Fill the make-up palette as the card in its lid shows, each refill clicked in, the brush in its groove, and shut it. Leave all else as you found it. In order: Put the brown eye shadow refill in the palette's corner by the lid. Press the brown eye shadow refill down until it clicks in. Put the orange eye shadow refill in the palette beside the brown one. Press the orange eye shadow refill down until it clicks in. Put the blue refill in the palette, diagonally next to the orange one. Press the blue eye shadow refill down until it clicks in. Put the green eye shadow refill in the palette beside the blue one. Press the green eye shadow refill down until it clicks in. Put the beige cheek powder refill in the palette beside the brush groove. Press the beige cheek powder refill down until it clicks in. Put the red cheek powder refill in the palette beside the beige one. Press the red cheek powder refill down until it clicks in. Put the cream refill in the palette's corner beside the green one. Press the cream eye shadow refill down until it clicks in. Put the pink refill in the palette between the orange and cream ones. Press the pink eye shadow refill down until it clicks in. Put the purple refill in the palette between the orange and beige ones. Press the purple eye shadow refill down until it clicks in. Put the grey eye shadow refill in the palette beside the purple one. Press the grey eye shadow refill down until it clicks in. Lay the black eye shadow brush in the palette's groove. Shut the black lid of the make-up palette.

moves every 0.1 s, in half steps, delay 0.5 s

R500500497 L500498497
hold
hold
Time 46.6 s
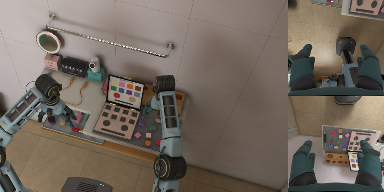C554 R534807448500600500401500516112t519434631i519566631m481566631r481434631e540783378 L429800435500600500599500484112t519566631i519434631m481434631r481566631e384778383

L500500497
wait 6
B503502498
B512506494
B523512489
B534518484
B543522480
B549525477
B551526475
B550526475
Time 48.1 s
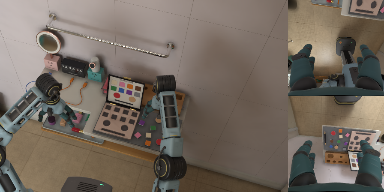C554 R535807450500600500402500517112t519434631i519566631m481566631r481434631e539784383 L430799438500600501598500483112t519566631i519434631m481434631r481566631e383778390

B547524477
B542522480
B534518484
B523512489
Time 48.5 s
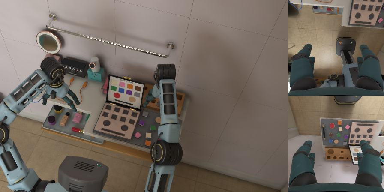C554 R536808467500600500403500524112t519434631i519566631m481566631r481434631e536784400 L430800462500600500597500476112t519566631i519434631m481434631r481566631e381778417

B511506494
hold
hold
hold
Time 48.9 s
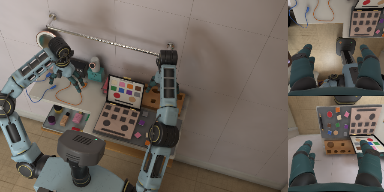C554 R539807484500600500405500530112t519434631i519566631m481566631r481434631e535783415 L433800486500600500595500470112t519566631i519434631m481434631r481566631e381778442

hold
hold
hold
hold
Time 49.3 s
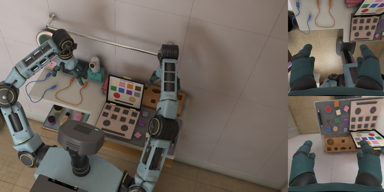C554 R540807487500600500405500532112t519434631i519566631m481566631r481434631e535783417 L434800490500600500595500468112t519566631i519434631m481434631r481566631e381778446

hold
hold
hold
Rt500507500i500493500m500493500r500507500
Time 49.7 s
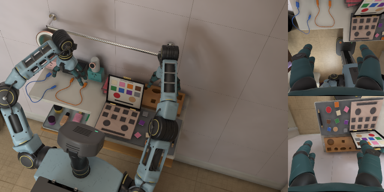C554 R540808487500600500405500532112t519434631i519566631m481566631r481434631e535784417 L434800491500600500595500468112t519566631i519434631m481434631r481566631e381778446

R501502494t500512500i500488500m500488500r500512500
R501510492498500501500t500511500i500489500m500489500r500511500 L495498496
R502518489498502501500t500511499i500489499m500489499r500511499e523502491 L493498497
R503530483496502501500t500511500i500489500m500489500r500511500e536504485 L489500498
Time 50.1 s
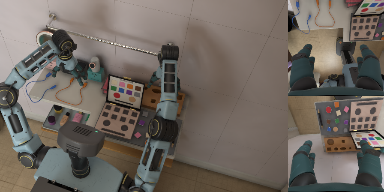C554 R540807487500600500405500532112t519434631i519566631m481566631r481434631e535783417 L434800491500600500595500468112t519566631i519434631m481434631r481566631e381778446

R504540478494502502500t500511495i500489497m500489497r500511497e545504481 L487500499
R505554472492504503500t500513488i500488490m500488490r500512490 L482498498
R506568467489504505500t500516482i500486485m500486485r500514485 L476498497
R508580463489506505500t500514485i500485483m500485483r500515483e559518476 L472498498
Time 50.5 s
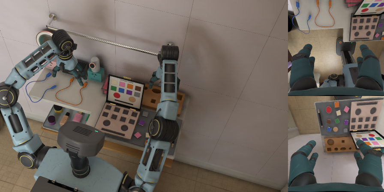C554 R540809486500600499405500532090t519447631i519553631m481553631r481447631e536783416 L433800491500600500595500468112t519566631i519434631m481434631r481566631e381778446

R510590459487506506500t500510490i500488487m500488487r500512487 L467500499
R509600457487506506500t500503496i500492491m500492491r500508491 L466500500
R510606454485506506500t500502498i500497497m500497497r500503497e558538482 L463500499
R508608455485506506500e554544487 L463498499
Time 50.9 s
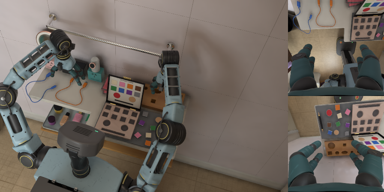C554 R541817483499600495406500534063t519462623i519541626m481541626r481459626e545783411 L431800491500600500595500468112t519566631i519434631m481434631r481566631e378778446

R509606457486506508500t500504497i500495498m500495498r500505498e553552492 L463498499
R509604460487506506500t500500499i500499500m500499500r500501500e547552494 L466500500
R508600463489504505500t500503498i500495497m500495497r500505497e540550494 L466500500
R507590468491504504500t500498501i500502500m500502500r500498500e535550498 L467500499e488500489
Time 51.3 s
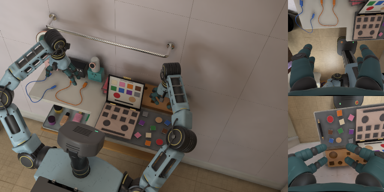C554 R542834476495599487407500537037t519474611i519527611m481527611r481473611e556788406 L425800491500600500595500468112t519566631i519434631m481434631r481566631e374780445

R504580475491504504500i500502500m500502500r500498500e529548499 L470498499e491498487
R503566481 L476498497e492496489
R502556486497502502500 L482498498e494498492
R500540490 L484500499
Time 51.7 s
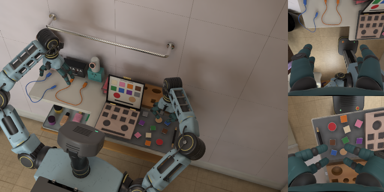C554 R544853468491597479409500541032t519476609i519524610m481524610r481476610e565797404 L419800491500600500595500468112t519566631i519434631m481434631r481566631e370782444

R500528493e508520501
R499516496e507518503 L493500497
R500510497e505516504
R502502499500500500500e504512502
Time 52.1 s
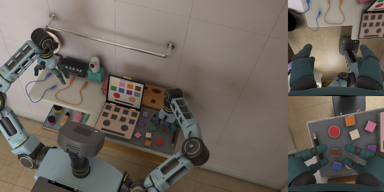C554 R545868464488596474409500542035t519475610i519525610m481525610r481475610e569804404 L413800492500600500595500468112t519566631i519434631m481434631r481566631e368782441

L499498498
hold
hold
R499500498
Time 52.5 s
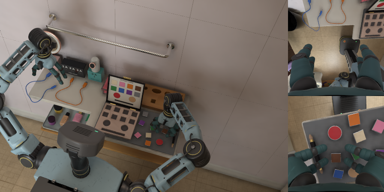C554 R545873463488596474410500543035t519475610i519526610m481526610r481474610e571807404 L412800492500600500595500468112t519566631i519434631m481434631r481566631e368782441

hold
hold
hold
R499498496 L499498496
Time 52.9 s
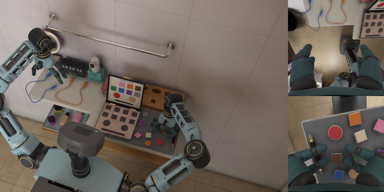C554 R545873463488596474410500543035t519475610i519526610m481526610r481474610e571808404 L412800492500600500595500468112t519566631i519434631m481434631r481566631e368782441

hold
hold
hold
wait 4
R498510501
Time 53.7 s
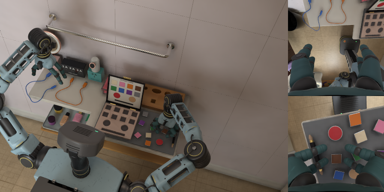C554 R545873463488596474410500543035t519475610i519526610m481526610r481474610e571808404 L412800491500600500595500468112t519566631i519434631m481434631r481566631e368782441

R500522503
R500526503
R500522500
R499512498
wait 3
Rt500504499i500496499m500496499r500504499
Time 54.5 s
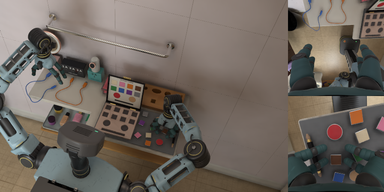C554 R545877463488596474410500543035t519475610i519526610m481526610r481474610e571809405 L412800492500600500595500468112t519566631i519434631m481434631r481566631e368782441

L500500497
Rt500505499m500496499r500504499
R500502497t500504500i500495500m500495500r500505500
Rt500501500i500497499m500497499r500503499
Rt500502499i500495498m500495498r500505498
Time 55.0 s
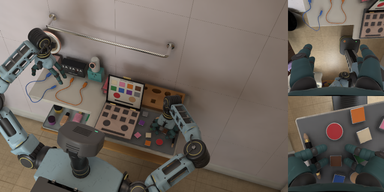C554 R545878464488596474410500543034t519475610i519525610m481525610r481475610e571810405 L412800491500600500595500468112t519566631i519434631m481434631r481566631e368782441

R499498498m500496498r500504498
R492484503t500503499i500496498m500495498r500505498
R478470510500498500500i500498499
R447464529503492498500
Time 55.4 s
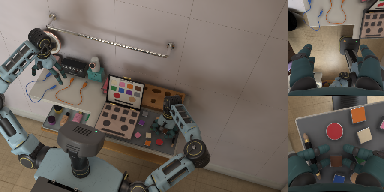C554 R545878463488596474410500543023t519480609i519520609m481521609r481479609e571810405 L412800491500600500595500468112t519566631i519434631m481434631r481566631e367782441

R415470550506488498500t500499501i500502502m500498501r500502501
R383480570509484496500
R364490581510484498500
R364498578510484498500r500503500
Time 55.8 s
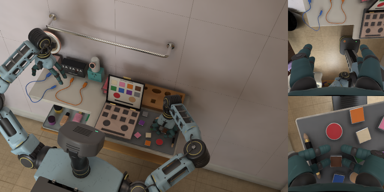C554 R543876464488596474409500543017t519483608i519516607m481520608r481480608e570809406 L412800491500600500595500468112t519566631i519434631m481434631r481566631e367782441

R381504566510486498500m500497499
R416508547509490499500m500496499r500504499
R451510527507494500500m500496498r500504498
R479510512m500496498
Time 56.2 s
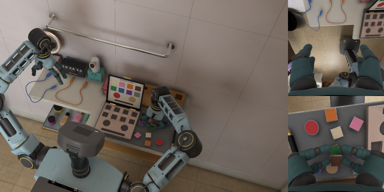C554 R525872476492597477406501534019t519482609i519518609m481520610r481479610e559807419 L412800491500600500595500468112t519566631i519434631m481434631r481566631e367782441

R495508503r500504497
Rm500495497r500505497
hold
Rr500505497
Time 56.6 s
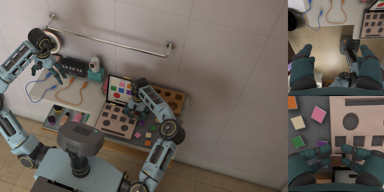C554 R508873486495598480404501528020t519482609i519518609m481520610r481480611e546808429 L411800491500600500595500468112t519566631i519434631m481434631r481566631e367782441

Rm500495497
Rm500494497
Rr500506496
hold
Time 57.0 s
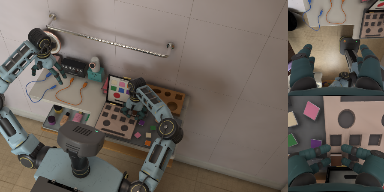C554 R507874487495598482404500527020t519482609i519518609m481520610r481480610e545809429 L411800491500600500595500468112t519566631i519434631m481434631r481566631e367782441

Rm500494496
R502498496
Rm500493496
Rr500506496
Rm500493496r500507496
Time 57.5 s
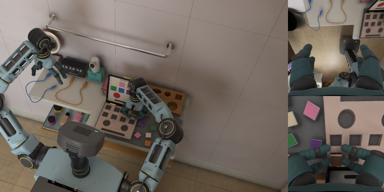C554 R507874487495598482404500527020t519482609i519518609m481520610r481480610e545809429 L411800491500600500595500468112t519566631i519434631m481434631r481566631e367782441

hold
hold
R499504498
R499506498m500492495
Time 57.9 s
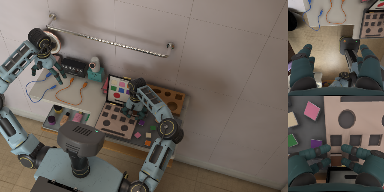C554 R507874486495598482404500527020t519482609i519518609m481520610r481480609e546809429 L411800491500600500595500468112t519566631i519434631m481434631r481566631e367782441

R499506496
R500504493t500494501i500507501m500498497r500502497
Rt500492501i500508501m500500498r500500498
Rm500501498r500499498
Rm500502499r500498499
Rm500502499r500498499
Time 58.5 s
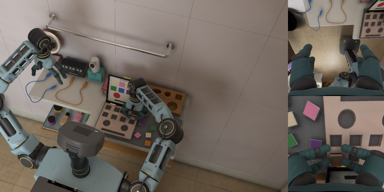C554 R507875486495598482404500527020t519482609i519518609m481519609r481480609e545809429 L411800491500600500595500468112t519566631i519434631m481434631r481566631e367782441

Rm500503500r500498500
R502496499m500503502r500497502
R502486499496500501500m500503502r500497502
R502478499492500503500t500505499i500495499m500495501r500505501
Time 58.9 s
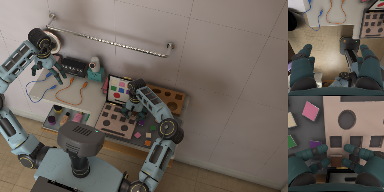C554 R507875486495598482404500527034t519475610i519525610m481521608r481479608e546809429 L411800491500600500595500468112t519566631i519434631m481434631r481566631e367782441

R502480499490500502500t500512499i500489499m500488500r500512500
R502490499491500504500i500489500m500488500r500512500
R500498497494500502500t500507500i500493500m500495500r500505500
Rt500502499i500496498m500497498r500503498
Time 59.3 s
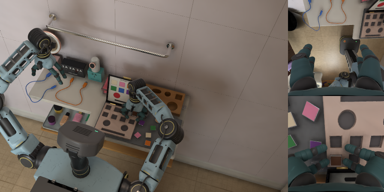C554 R507875486495598482404500527035t519475610i519525610m481524608r481476609e545809429 L411800491500600500595500468112t519566631i519434631m481434631r481566631e367782441

Rt500504501i500495500m500497500r500503500
Rt500501500i500498499m500498499r500502499
Rt500502499i500496498m500496498r500504498
R502500499t500501500i500499500m500499500r500501500
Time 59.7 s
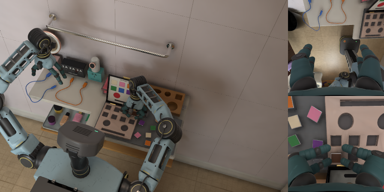C554 R507872486493597476404500527015t519485609i519516609m481514609r481486609e544810430 L411800491500600500595500468112t519566631i519434631m481434631r481566631e367782441

R502514499t500500501i500500501m500501501r500499501
R500528497t500501500i500499500m500499500r500501500
R500534497t500500501i500501501m500501501r500499501e496510505
R500534497t500502499i500498499m500499500r500502500
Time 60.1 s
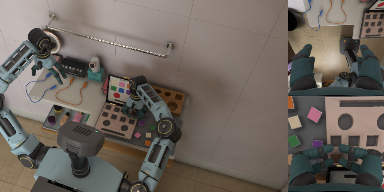C554 R507872486493597475404500527008t519488609i519512608m481512608r481488608e544810431 L411800491500600500595500468112t519566631i519434631m481434631r481566631e367782441

R500532497t500502498i500497498m500498501r500502501
Rt500502498
hold
hold
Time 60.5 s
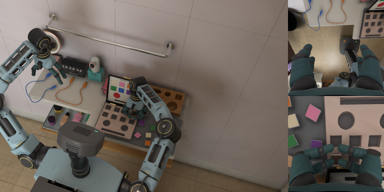C554 R507875486493597476404500527006t519489609i519511608m481510606r481490606e543811431 L411800491500600500595500468112t519566631i519434631m481434631r481566631e367782441

Rm500501505r500499505
R505518497
R505500497
R505480497
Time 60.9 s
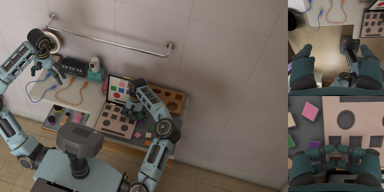C554 R507876486494597478404500527002t519491607i519509607m481507602r481493602e543810431 L411800491500600500595500468112t519566631i519434631m481434631r481566631e368782441

R508474487
R512476472497498502500t500498502i500502503m500502504r500496505
R524482437497498502500m500502503r500497503
R538488405496498501500t500493501i500508502m500508502r500492502
R556492371496496501500t500485501i500516501m500516502r500484501
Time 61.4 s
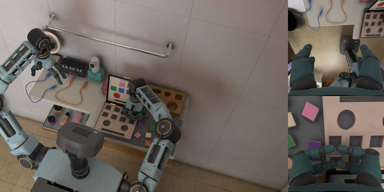C554 R507875486494597477404500527001t519491607i519509607m481508605r481493605e543810431 L411800492500600500595500468112t519566631i519434631m481434631r481566631e368782441

R564494350496496501500t500486501r500486501
R562498352494496502500i500510501
R555502369494496502500
R538508408
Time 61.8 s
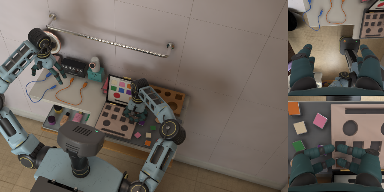C554 R511872477493597475404500526007t519488609i519511609m481511609r481489609e551806424 L411800491500600500595500468112t519566631i519434631m481434631r481566631e368782441

R523510442i500501500r500499500
R510510473497498500500
R505508489
hold
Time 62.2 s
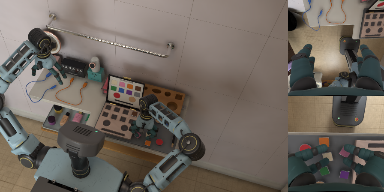C554 R522871452493596473403500524034t519475610i519525610m481525610r481475610e569804405 L412800491500600500595500468112t519566631i519434631m481434631r481566631e368782441

hold
hold
R498512497
R498522497
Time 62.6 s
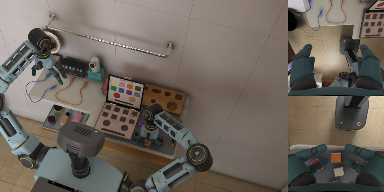C554 R525873445493596472403500523035t519474610i519526610m481525610r481475610e573806399 L412800491500600500595500468112t519566631i519434631m481434631r481566631e368782441

R499524496
R500518497t500504499i500496499m500496499r500504499
hold
R499504498t500504499r500504499
Rt500501499i500499499m500499499r500501499
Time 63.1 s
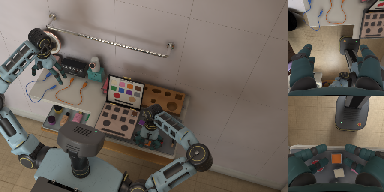C554 R525874444493596472403500523035t519474610i519526610m481525610r481475610e573806400 L412800491500600500595500468112t519566631i519434631m481434631r481566631e368782441

Rt500502499i500496498m500496498r500503498
Rt500503500i500496500m500497500r500503500
Rt500501499i500498499m500498499r500502499
Rt500502499i500497498m500497498r500504498
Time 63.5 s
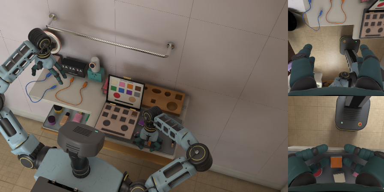C554 R525878444493596472403500523029t519478609i519523609m481523609r481477609e573807400 L412800491500600500595500468112t519566631i519434631m481434631r481566631e368782441

R500496500t500501499i500498498
R496484505t500502500i500497499m500495498r500505498
R490472514e486482512
R475470537502500499500i500499500r500504499
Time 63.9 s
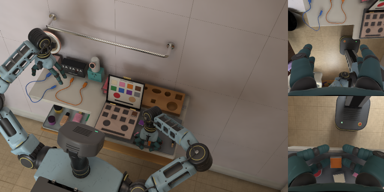C554 R525878444493596472403500523023t519480608i519519608m481521609r481479609e573807400 L412800491500600500595500468112t519566631i519434631m481434631r481566631e368782441

R457472564504502499500
R434480597506504498500
R417488622509504499500t500499501i500502502m500499500r500502500
R409496635510504498500m500498501
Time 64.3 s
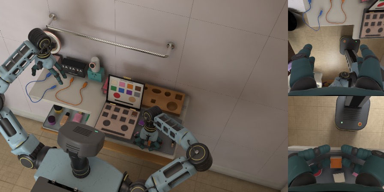C554 R524876445493596472403500523019t519482608i519517607m481520608r481480608e572806401 L412800491500600500595500468112t519566631i519434631m481434631r481566631e368782441

R407500636512504499500t500499501i500502502r500503500
R417504619512504499500
R433506596512504499500r500504500
R457508564m500497499r500504499
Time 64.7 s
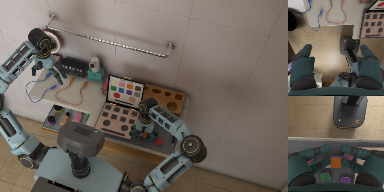C554 R516872458494596474403500524018t519482608i519516607m481520608r481480609e561803415 L412800491500600500595500468112t519566631i519434631m481434631r481566631e368782441

R476510536m500496498
R491510516r500504498
R498508504m500495498
hold
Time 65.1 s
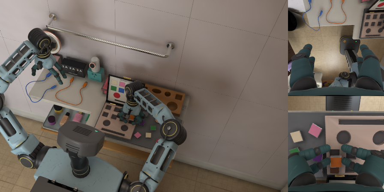C554 R500872482495597478403500526021t519481609i519518609m481520610r481480610e542807430 L411800492500600500595500468112t519566631i519434631m481434631r481566631e367782441

R502502499m500495497r500505497
Rm500495497
hold
Rr500505496
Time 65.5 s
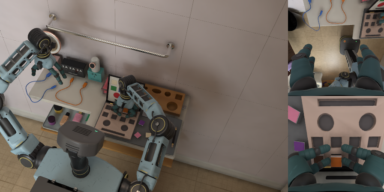C554 R495873489495598481404500527021t519481609i519518609m481520610r481480610e537810433 L411800491500600500595500468112t519566631i519434631m481434631r481566631e367782441

Rm500494496
R502500496r500506496
R502502496
R501504494
R500502493t500494500i500506500m500500497r500500497
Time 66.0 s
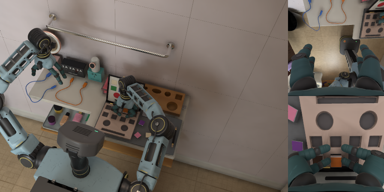C554 R495874489495598481404500527021t519481609i519518609m481520610r481480610e537810433 L411800491500600500595500468112t519566631i519434631m481434631r481566631e367782441

Rt500493501i500507501m500502498r500498498
Rm500503498r500497498
Rm500503500r500497500
Rm500503501r500497501
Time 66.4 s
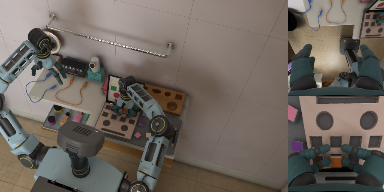C554 R496874489495598481404500527021t519481609i519518609m481519610r481480609e537810433 L411800491500600500595500468112t519566631i519434631m481434631r481566631e367782441

Rm500503502r500497502
R502498499
R502490503496500501500
R502480506491500501500t500505499i500495499m500494500r500506500
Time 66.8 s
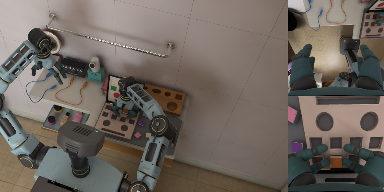C554 R495875488495598481404500527033t519475610i519524610m481522608r481478608e537810433 L411800491500600500595500468112t519566631i519434631m481434631r481566631e367782441

R502482503490500502500t500511499i500489499m500488499r500512499
R500492500492500503500t500511500i500489500m500488500r500512500
Rt500503499i500497499m500498499r500502499
R500500497498500501500t500502499i500496498m500496498r500504498
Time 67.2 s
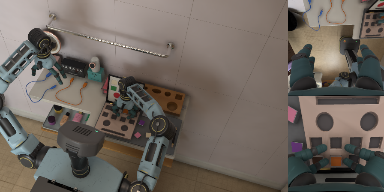C554 R496874488495598481404500527034t519475610i519525610m481525609r481475609e537810433 L411800491500600500595500468112t519566631i519434631m481434631r481566631e367782441

Rt500501500i500499500m500499500r500501500
Rt500503500i500496499m500496499r500504499
Rt500503499i500496499m500496499r500504499
Rt500504501i500496501m500497501r500503501
